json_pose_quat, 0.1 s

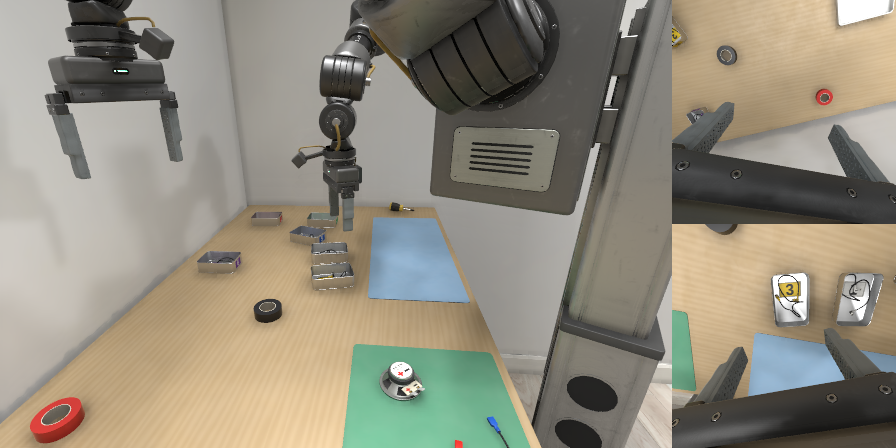R 374 54 168, 0 0 -100, 79 -62 0, 90. L 447 427 354, 0 0 -100, 0 100 0, 110. Base. Camera -38 641 433, 55 -75 -36, -81 -58 -3
{"right": {"position": [0.374, 0.054, 0.168], "rotation": [0.000, -0.899, -0.439, -0.001], "gripper": 0.090}, "left": {"position": [0.447, 0.427, 0.354], "rotation": [0.000, 0.000, -1.000, 0.000], "gripper": 0.110}, "base": [0.000, 0.000, 0.000]}

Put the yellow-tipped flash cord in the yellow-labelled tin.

{"right": {"position": [0.374, 0.054, 0.170], "rotation": [0.000, -0.892, -0.453, 0.001]}, "left": {"position": [0.448, 0.427, 0.354]}}
